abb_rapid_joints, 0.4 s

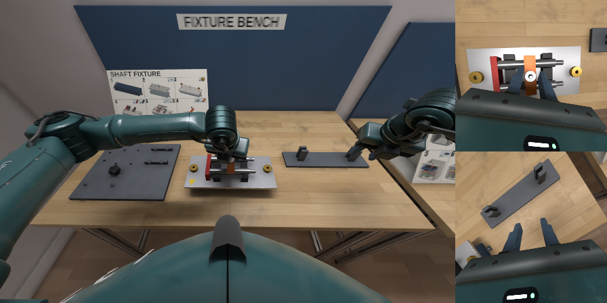R joints 70 83 -68 122 -113 82 63, 431 -398 153, 37 -17 -91, -40 -92 1, 38. L joints 80 19 -86 108 -122 86 73, 456 -10 109, 40 -11 -91, -26 -96 0, 31. Torso joints 427. Base. Head 0 46. Camera 110 0 492, 70 0 -72, 0 -100 0
T_ROB_R: MoveAbsJ [70.3,82.7,-68.1,121.8,-112.5,82.4,62.8], vmax, fine, tool0;
T_ROB_R: g_MoveTo 38.3;
T_ROB_L: MoveAbsJ [79.8,19.2,-86.5,108.0,-122.3,85.7,73.3], vmax, fine, tool0;
T_ROB_L: g_MoveTo 31.2;
Set_torso [426.6];
Set_base [0.0,0.0,0.0];
Set_head [0.0,45.7];

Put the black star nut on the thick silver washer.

T_ROB_R: MoveAbsJ [70.4,82.5,-68.0,121.8,-112.6,82.6,62.9], vmax, fine, tool0;
T_ROB_L: MoveAbsJ [82.0,23.8,-82.9,110.4,-116.8,88.5,72.2], vmax, fine, tool0;
T_ROB_L: g_MoveTo 50.2;
Set_head [0.1,45.7];
